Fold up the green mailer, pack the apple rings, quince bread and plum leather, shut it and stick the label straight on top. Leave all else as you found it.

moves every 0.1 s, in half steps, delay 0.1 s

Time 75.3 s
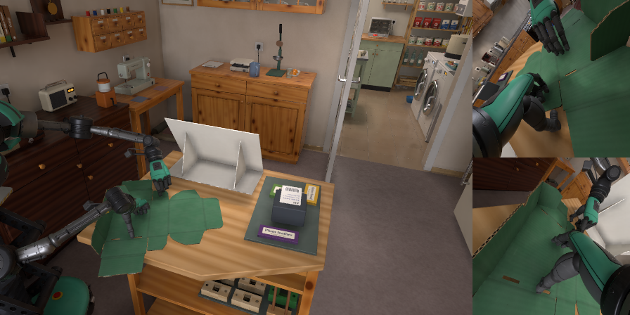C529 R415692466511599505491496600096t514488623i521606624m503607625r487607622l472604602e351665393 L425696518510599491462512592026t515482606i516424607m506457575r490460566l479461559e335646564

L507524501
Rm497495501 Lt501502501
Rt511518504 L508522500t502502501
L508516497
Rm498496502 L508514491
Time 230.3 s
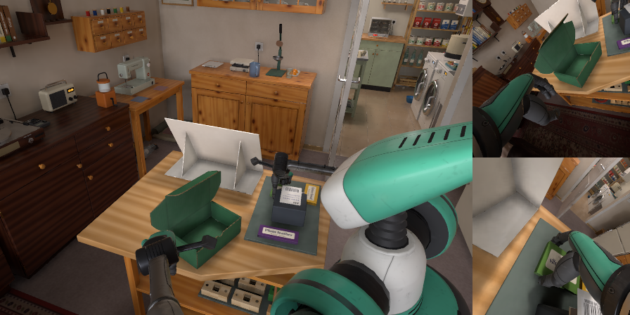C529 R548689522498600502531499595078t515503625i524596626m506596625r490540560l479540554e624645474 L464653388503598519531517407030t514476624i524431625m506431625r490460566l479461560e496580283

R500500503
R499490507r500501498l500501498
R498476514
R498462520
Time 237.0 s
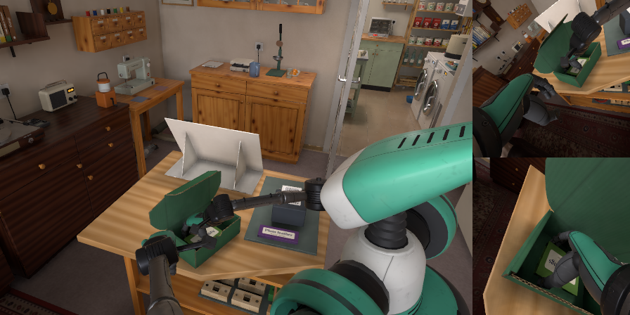C529 R473691444500600500422500563086t515498624i524600625m507599625r489543556l478542551e572650459 L464653388503598519531517407030t514476624i524431625m506431625r490460566l479461560e497580283

Ri500501500m500503500r500500505l501498505
Ri500499500m500502500r500500503l500499504
Rt500501500r500500502
Rr500500502l500500502
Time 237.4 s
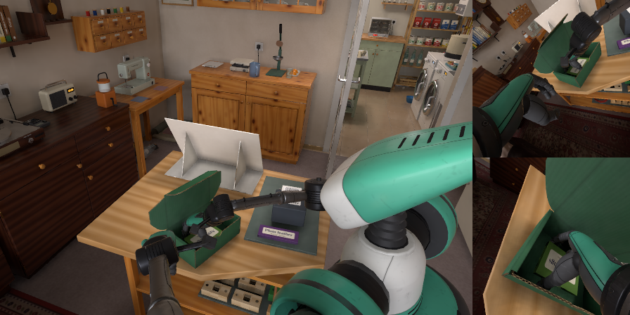C529 R473691444500600500422500563093t515493624i524600626m507603625r490541563l478540557e572650459 L464653388503598519531517407030t514476624i524431625m506431625r490460566l479461560e497580283

Rr500500502
Rm499501500r500500502l501500502
hold
R500496500
R500484500r500499501
R500462500
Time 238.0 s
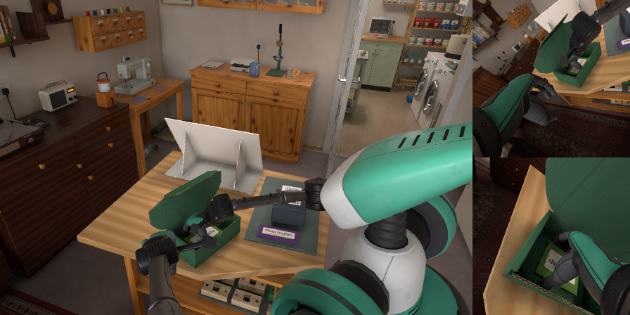C529 R473690444500600500422500563093t515494624i524600626m506604625r490541565l479539559e572650459 L464653388503598519531517407030t514476624i524431625m506431625r490460566l479461560e497580283

R501436499
R510418498m501500500
R524414498m501499500
R545422501500498500500m500497500e524466528
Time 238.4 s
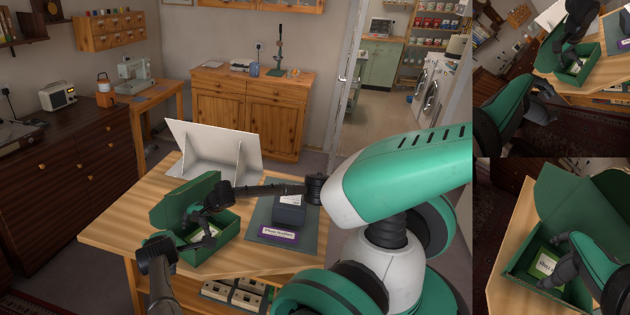C529 R475674444500600500422500563093t515494624i524600626m506604625r490540566l479539559e572644461 L464653388503598519531517407030t514476624i524431625m506431625r490460566l479461560e496580283

R568434506t500499500m500497500e542472537
R584454521499496499500e562484542
R590474538499494499500m500499500e579494544
R591490552499492499500e593498541
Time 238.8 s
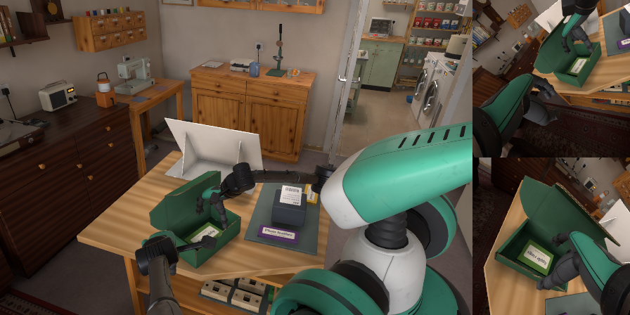C529 R488664446499600500421499561093t515493624i524600626m506601625r490540566l479539559e580641467 L464653388503598519531517407030t514476624i524431625m506431625r490460566l479461560e496580283

R588498558499492499500e599500535
R588500561499492499500e603496528
R588502561499492499500
R588500561499490499500
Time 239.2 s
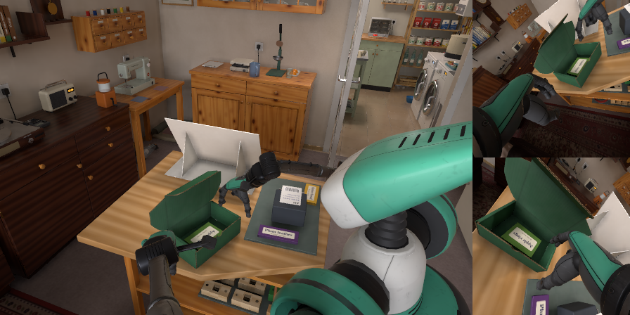C529 R506663458499600500417499556092t515493624i524600626m506601625r490540566l479539559e600641474 L464653388503598519531517407030t514476624i524431625m506431625r490460566l479461560e496580283

R587500559499490499500
R585498561501492499500
R585498561500492500500
R588500561500492500500
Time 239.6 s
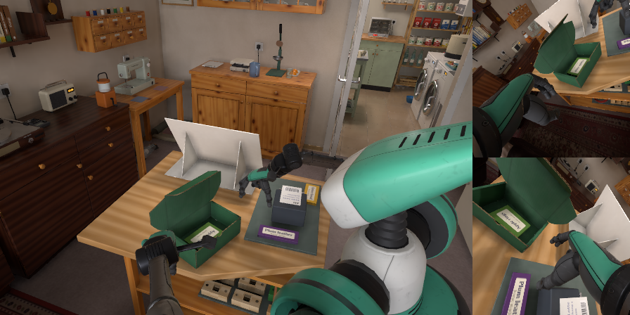C529 R526662472499600500413499550092t515493624i524600626m506601625r490540566l479539559e629638475 L464653388503598519531517407030t514476624i524431625m506431625r490460566l479461560e496580283

R587500562499492499500
R584500562499490499500
R584502565500490500500
R583506567500492500500
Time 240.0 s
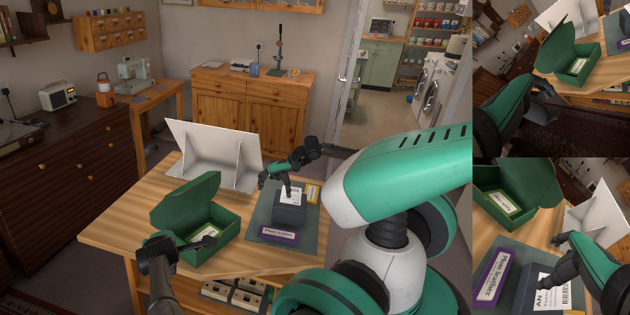C529 R542662483500600500411500545092t515493624i524600626m506601625r490540566l479539559e645633471 L464653388503598519531517407030t514476624i524431625m506431625r490460566l479461560e496580283

R581508568500492500500
R579508571500492500500
R579508571500492500500
R577508572500492500500
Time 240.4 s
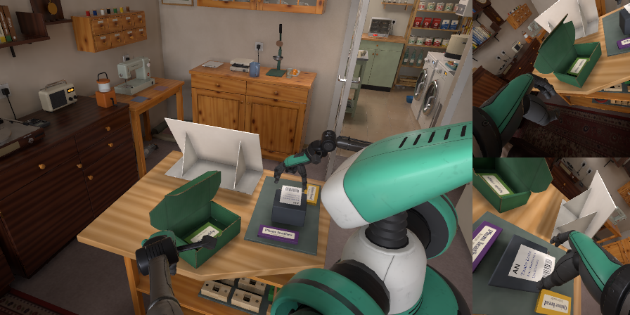C529 R558663497500600500408500539092t515493624i524600626m506601625r490540566l479539559e659623462 L464653388503598519531517407030t514476624i524431625m506431625r490460566l479461560e496580283

R579510571500490500500
R577512570499490499500e518492484
R576514568500492500500
R560526556500494500500
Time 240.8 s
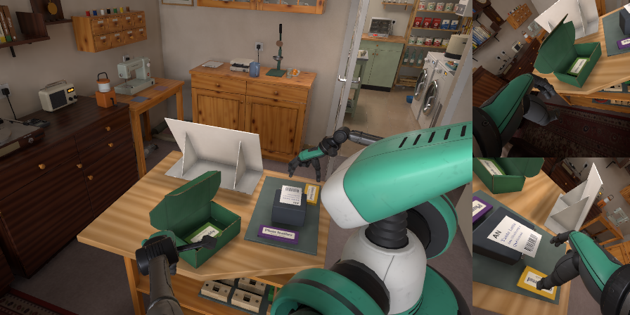C529 R574664512500600499406500533092t515493624i524600626m506601625r490540566l479539559e665618457 L464653388503598519531517407030t514476624i524431625m506431625r490460566l479461560e496580283

R541550535501496499500
R519556518
R507544507
R501526501
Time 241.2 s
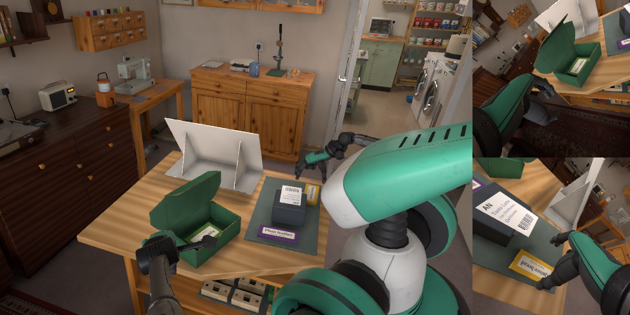C529 R581673519500600500405500531092t515493624i524600626m506601625r490540566l479539559e666618456 L464653388503598519531517407030t514476624i524431625m506431625r490460566l479461560e496580283

hold
hold
hold
hold
R501508499t500504500i500498500m500497500
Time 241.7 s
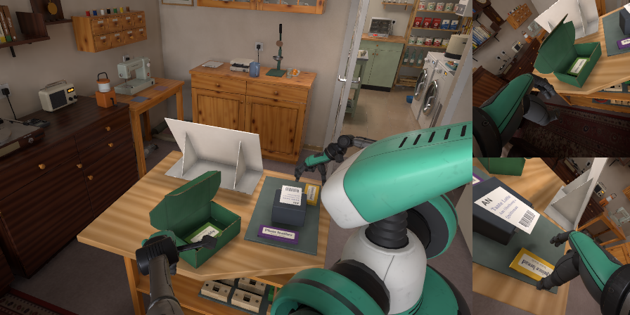C529 R582675519500600500405500531092t515493624i524600626m506601625r490540566l479539559e666619457 L464653388503598519531517407030t514476624i524431625m506431625r490460566l479461560e496580283

R504516496t500506500i500496500m500495500
R508530494t500506500i500496500m500495500
R511540494t500505500i500496500m500495500
R511546494i500496500m500495500
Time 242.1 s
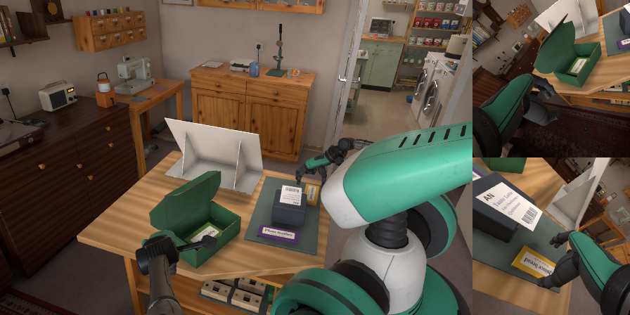C529 R583680518500600500405500531080t515500624i524595626m506595625r490540566l479539559e666618456 L464653388503598519531517406030t514476624i524431625m506431625r490460566l479461560e496580283

R507544496
R503540497t500504500i500501500m500499500
R500534500t500509501i500498500m500497500r500500499l500500499
R500526500t499500500i500498500m500499500r500500501l500500501
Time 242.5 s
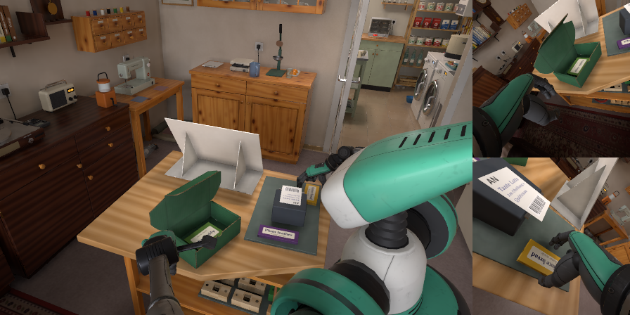C529 R584688517500600500405500531072t515505624i524593626m506591625r490540565l479539559e666619456 L464653388503598519531517407030t514476624i524431625m506431625r490460566l479461560e496580283

R500516500t500497500r500500501
Rm500501500
hold
Rm500501500
Rm500501500
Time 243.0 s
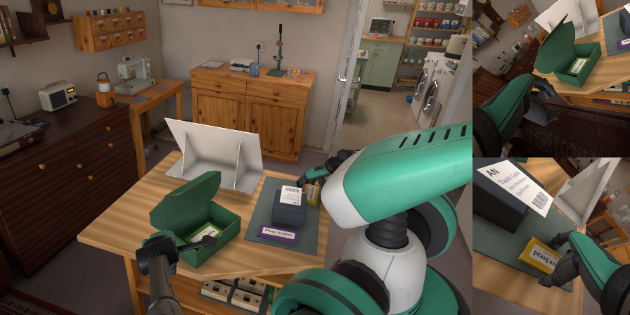C529 R584689517500600500405500531074t515502625i524591626m506591625r490540566l478539560e666619457 L464653388503598519531517407030t514476624i524431625m506431625r490460566l479461560e496580283

Rt500502500i500499500m500497500
Rt500508500i500493500m500492500
Rt500511500i500490500m500488500
Rt500511500i500490500m500488500
Rt500510500i500489500m500495500
Rt500502500i500500499m500499500
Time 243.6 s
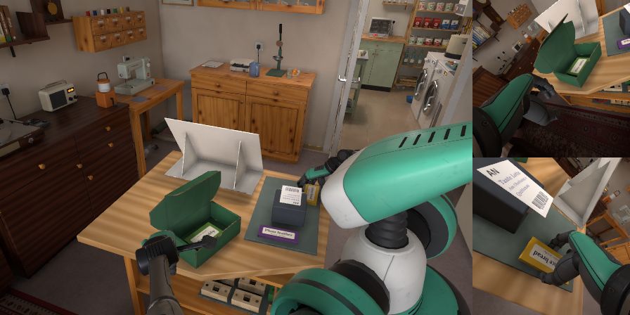C529 R584689517500600500405500531056t515511625i524582626m506581625r490540566l478539560e666619457 L464653388503598519531517407030t514476624i524431625m506431625r490460566l479461560e496580283

Rt500510499i500498499m500495499r500500497l501500498
Rt501518497i499495499m500491498
Rt501520497i499492500m500490498r500500497l501500497
Rt501521497i499489499m500487497r500500497l501500497
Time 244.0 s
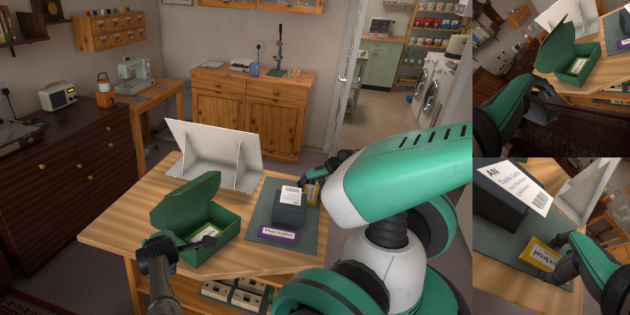C529 R584689517500600500405500531053t515513624i524581625m506581625r490540564l479539558e666619457 L464653388503598519531517407030t514476624i524431625m506431625r490460566l479461560e496580283

Rr500500497
Rr500500497l500500498
Rr500500497l500500498
R500502500
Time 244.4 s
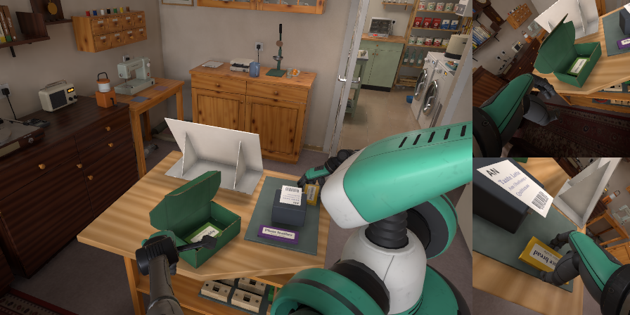C529 R584689517500600500405500531053t515513624i524581625m506581625r490540560l479540555e666619457 L464653388503598519531517407030t514476624i524431625m506431625r490460566l479461560e496580283

R501494501r500501497l500501498
R501482501
R500458503
R500440503r500501499l500501498
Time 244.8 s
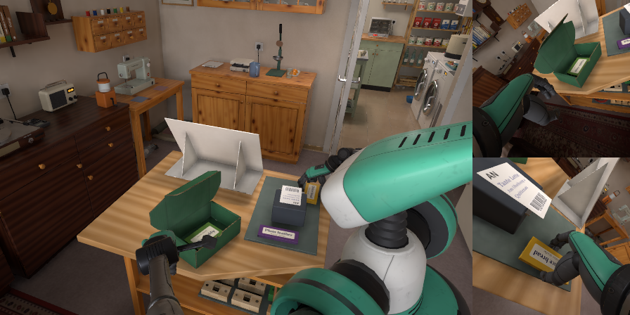C529 R584687518500600500405500531053t515513624i524581625m506580625r490541558l478541553e666619456 L464653388503598519531517406030t514476624i524431625m506431625r490460566l479461560e496580283

R500426506
R502422507
R502424507r500501499
R502432504
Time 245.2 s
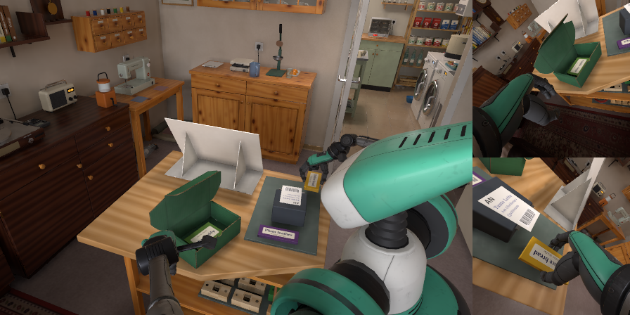C529 R584672519500600500405500531053t515513624i524581625m506580625r490542557l478541551e667617455 L464653388503598519531517407030t514476624i524431625m506431625r490460566l479461560e496579283

R501450501
R501468501
hold
hold
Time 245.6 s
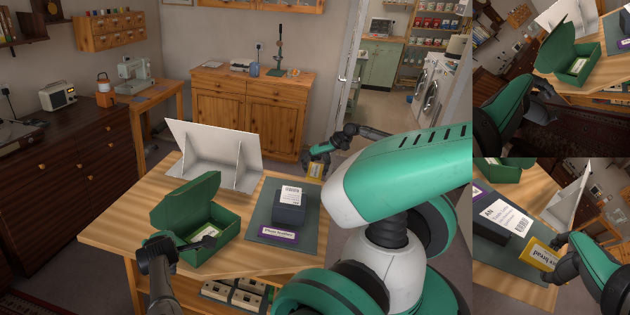C529 R584662519500600500405500531053t515513624i524581625m506580625r490542556l478541551e667616455 L464653388503598519531517407030t514476624i524431625m506431625r490460566l479461560e496580283

R500502500
hold
R499500499
R491500489
R479500478500502500500
R462498459500504500500
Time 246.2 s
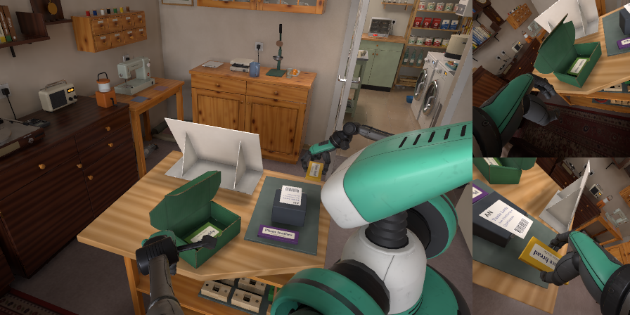C529 R584662519500600500405500531053t515513624i524581625m506580625r490542556l478541551e667616455 L464653388503598519531517406030t514476624i524431625m506431625r490460566l479461560e496580283

R443498441500506500500
R431496430500508500500
R427496426500510500500
R428496424500510500500
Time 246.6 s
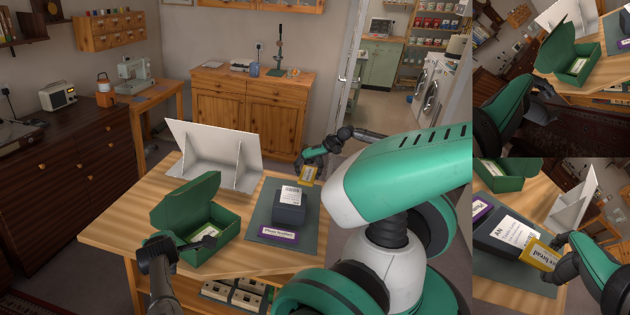C529 R573661508500600500406500535053t515513624i524581625m506580625r490542556l478541551e667616455 L464653388503598519531517406030t514476624i524431625m506431625r490460566l479461560e496579284

R428498424499508501500
R427498426499508501500
R424498429500508500500
R421500432500508500500
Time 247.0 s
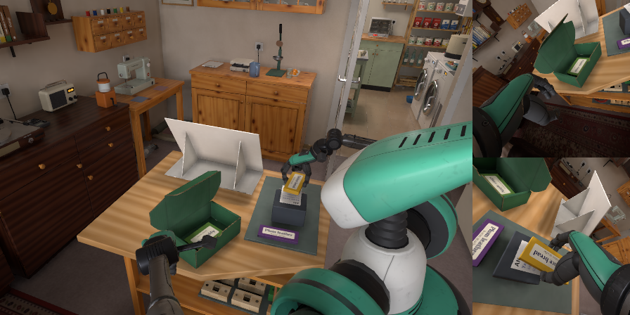C529 R558660493500600500409500541053t515513624i524581625m506580625r490542556l478541551e662621460 L464653388503598519531517406030t514476624i524431625m506431625r490460566l479461560e496579284

R419500435500508500500e425552548
R415502439500508500500e410550547
R413504443500508500500
R411508446500508500500
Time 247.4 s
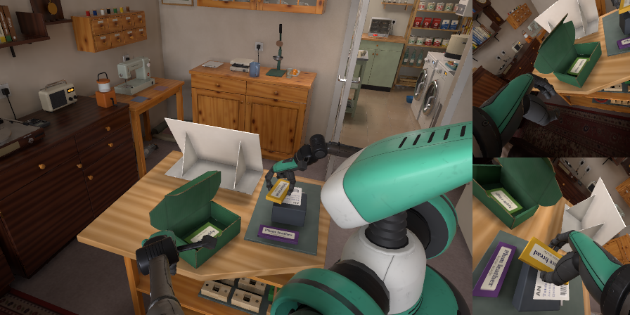C529 R542660479500600500411500546053t515513624i524581625m506580625r490542556l478541551e647631470 L464653388503598519531517406030t514476624i524431625m506431625r490460566l479461560e496580284

R409510448500508500500
R409508448500508500500
R411508449501510501500
R411508449501508501500e387512501
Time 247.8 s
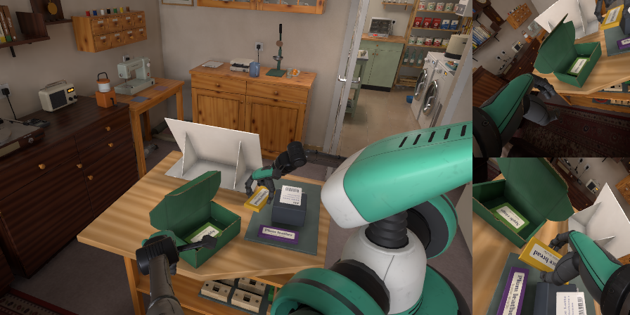C529 R523661469500600499414500552053t515513624i524581625m506580625r490542556l478541551e624640475 L464653388503598519531517406030t514476624i524431625m506431625r490460566l479461560e496579284

R411508449500508500500e388504494
R409508451500508500500
R409508451501508501500
R411508449501508501500
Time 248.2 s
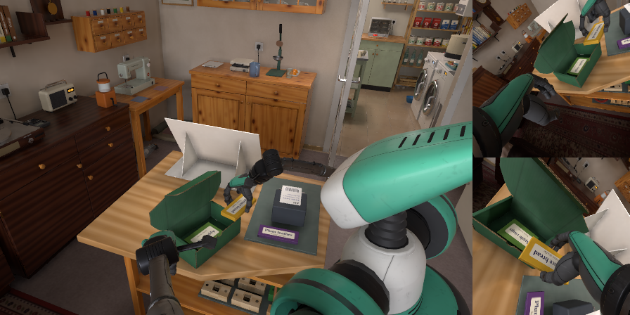C529 R505663459500600499418501557053t515513624i524581625m506580625r490542556l478541551e601643474 L464653388503598519531517406030t514476624i524431625m506431625r490460566l479461560e497580284

R412510453501508501500
R417524472501506501500
R426536491500504503500
R449538507499502501500
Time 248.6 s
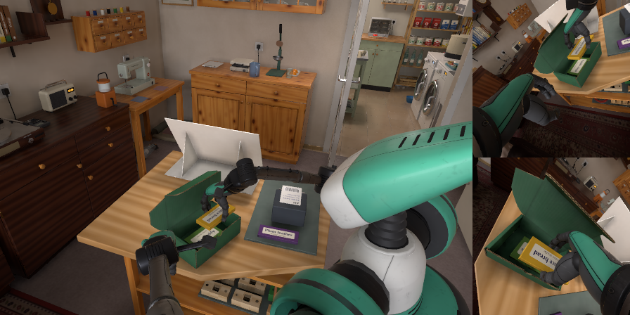C529 R486665450500600500421500561053t515513624i524581625m506580625r490542556l478541551e581643467 L464653388503598519531517407030t514476624i524431625m506431625r490460566l479461560e497579284

R472530515
R489518512
hold
R501502501501500501500
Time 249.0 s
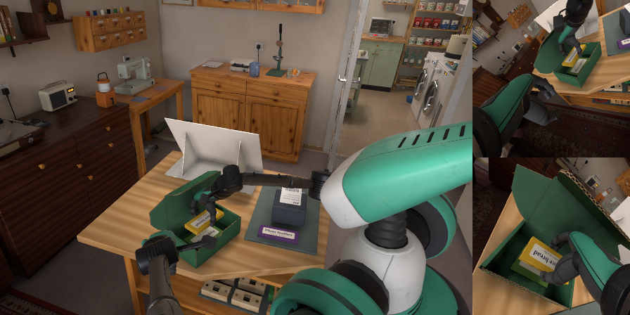C529 R479671451500600499421501562053t515513624i524581625m506580625r490542556l478541551e577645464 L464653388503598519531517406030t514476624i524431625m506431625r490460566l479461560e496580283

hold
hold
R500508500e500492503
R500518500500502500500
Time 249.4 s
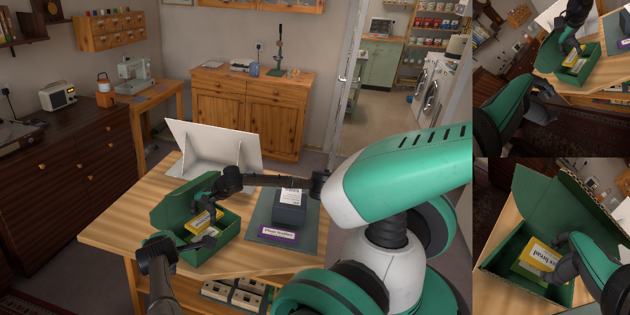C529 R479671452500600500421500562053t515513624i524581625m506580625r490542556l478541551e577645464 L464653388503598519531517407030t514476624i524431625m506431625r490460566l479461560e496580283

R500534500
R499548499
R499556499
R499556499500502500500
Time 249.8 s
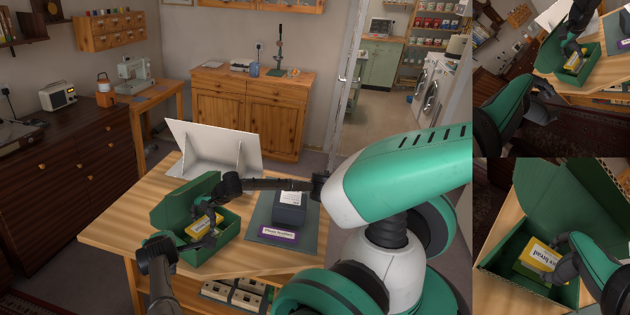C529 R479677452500600500422500563053t515513624i524581625m506580625r490542556l478541551e578647464 L464653388503598519531517407030t514476624i524431625m506431625r490460566l479461560e496580283

R501544499
R500530500
R500516500
R500510500
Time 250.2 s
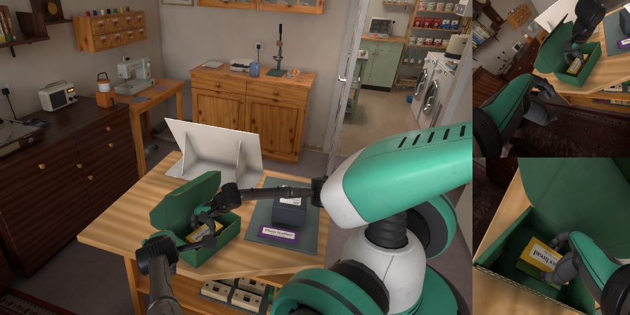C529 R478686452500600500423500563053t515513624i524581625m506580625r490542556l478541551e578650463 L464653388503598519531517406030t514476624i524431625m506431625r490460566l479461560e496580283

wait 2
R500504500t500511499i500495500m500494499
Rt500501500i500500501m500499500
Rt500499500i500501500m500501500
Rt500499500i500502500m500502500
Rt500499500i500503500m500502500
Rt500498500i500503500m500503500
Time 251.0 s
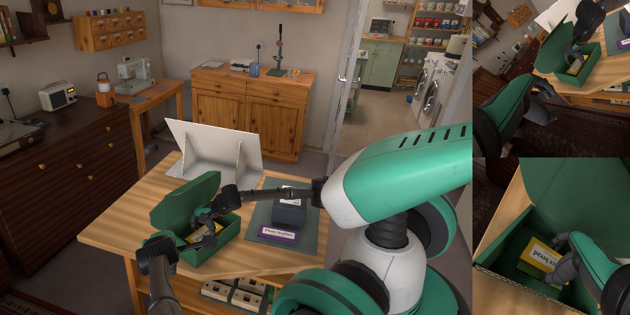C529 R478687451500600500423500563057t515510625i524582625m506582625r490542556l478541551e579651462 L464653388503598519531517407030t514476624i524431625m506431625r490460566l479461560e496580283

Rt500496500i500505500m500505500
Rt500497500
Ri500504499m500504500
Ri500503499
Ri500499500
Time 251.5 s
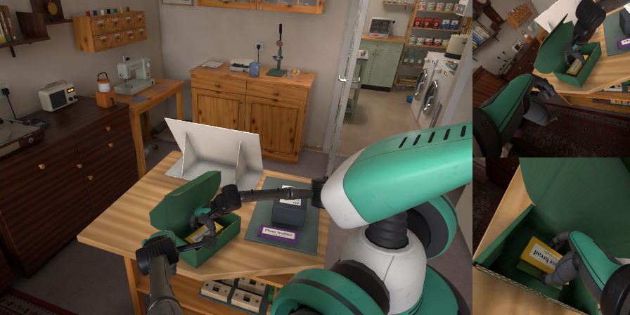C529 R478687451500600500423500563064t515507625i524587625m506586625r490542556l478541551e579651462 L464653388503598519531517407030t514476624i524431625m506431625r490460566l479461560e496580283

hold
hold
R500492500m500501501
R501478499
R501454499m500499500r500499502l500499501
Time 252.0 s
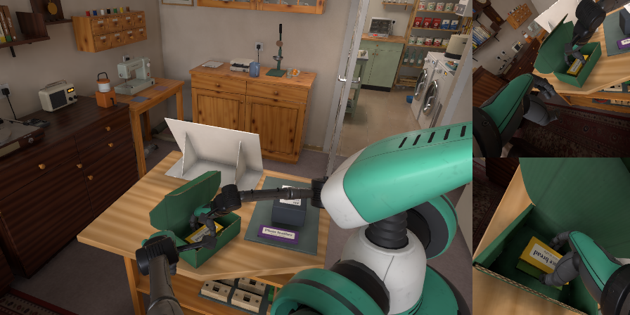C529 R478687452500600500423500563065t515507625i524586625m506587625r490542556l478541551e578651462 L464653388503598519531517407030t514476624i524431625m506431625r490460566l479461560e496580283

R504436498m500498500r500499504l500499504e495466511
R517424499499498501500t500501500l501498504e503462517
R533424503497498503500r500499506l501499505e521468522
R556432511492500506500l500500502
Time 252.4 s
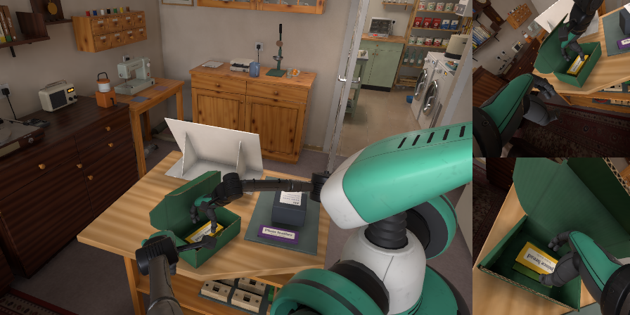C529 R481673451499600500422500563064t515507625i524586625m506586625r490541560l478540555e580644466 L463653388503598519531517406030t514476624i524431625m506431625r490460566l479461560e496580283

R571446523486500509500r500499505l500500502
R576462544478496515500r500500502l500500502
R569470564471492519500r500500502
R561478579464490521500l500500502
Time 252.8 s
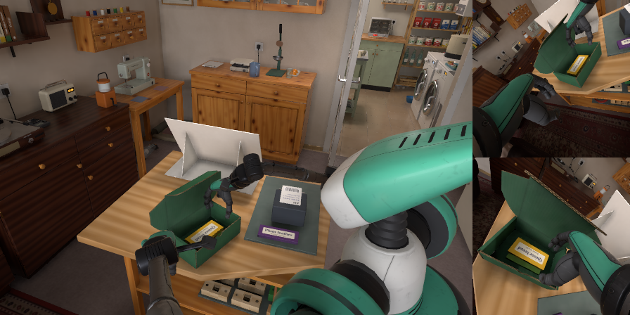C529 R492662455492599491422499562063t515507625i524586625m506586625r490540565l478539557e592645471 L464653388503598519531517407030t514476624i524431625m506431625r490460566l479461560e496580283

R555482587461488524500
R550484590460490528500
R543482592459494530500
R525480587460502531500e549506497
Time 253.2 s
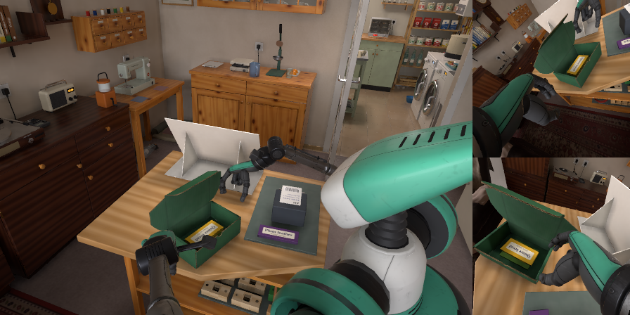C529 R503657471478591465417501556063t515508625i524586625m506586625r490540566l478539559e613648474 L464653388503598519531517407030t514476624i524431625m506431625r490460566l479461560e496580283

R504480581459508532500
R482482571461516532500
R468484563463522531500
R462486555466526528500
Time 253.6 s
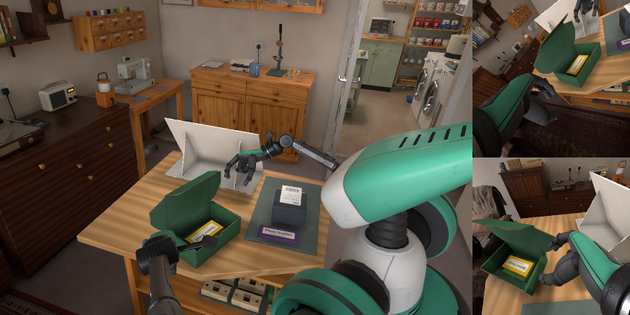C529 R504652487457570443419498559063t515508625i524586625m506586625r490540566l478539559e619651472 L464653388503598519531517407030t514476624i524431625m506431625r490460566l479461560e496580283

R463488548468524525500
R473490535477518519500
R482494522485512513500
R490498510492506506500
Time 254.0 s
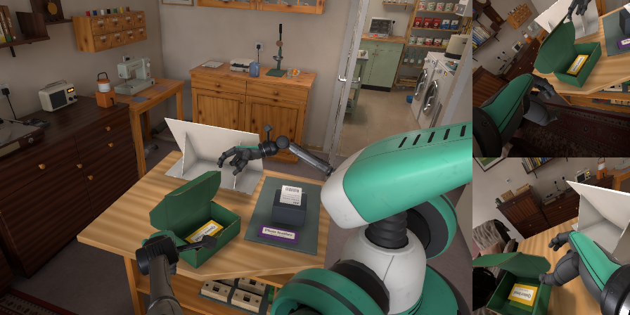C529 R496648497438548438430500571063t515508625i524586625m506586625r490540566l478539559e614655471 L464653388503598519531517407030t514476624i524431625m506431625r490460566l479461560e496580283

hold
R500502500500502500500
hold
hold
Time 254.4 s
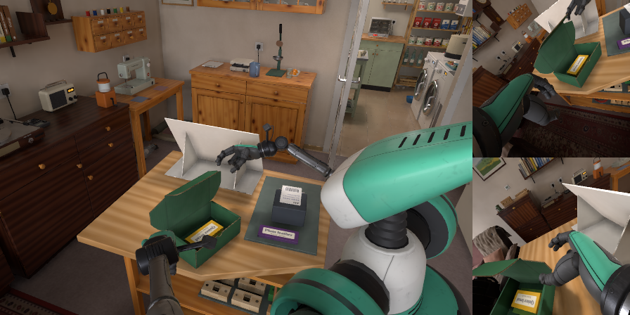C529 R495647498434544438432500573063t515508625i524586625m506586625r490540566l478539559e613656470 L464653388503598519531517406030t514476624i524431625m506431625r490460566l479461560e496580283

hold
L500498503503500500500
L500490508511498497500
L502480516521496495500e502518480
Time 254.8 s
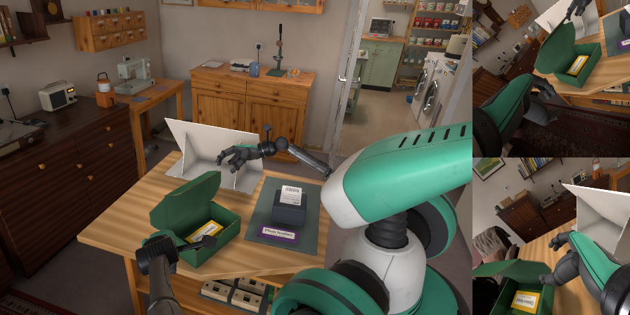C529 R495647499434544439432500573063t515508625i524586625m506586625r490540566l478539559e614656470 L464652389503598520531519407030t514476624i524431625m506431625r490460566l479461560e496580283

L501466523531494493500e502524474
L498452528542490490500e499536469
L494436533552486488500e496550463
L488426533559482487500
